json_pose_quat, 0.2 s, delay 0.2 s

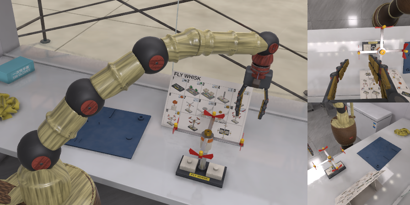R 551 -569 378, -1 0 -100, -5 100 0, 69. Base. Camera -560 -587 1094, 78 29 -55, 37 -93 4
{"arm": {"position": [0.551, -0.569, 0.378], "rotation": [0.005, 0.025, -1.000, 0.001], "gripper": 0.069}, "base": [0.000, 0.000, 0.000]}

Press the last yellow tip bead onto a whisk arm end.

{"done": true}
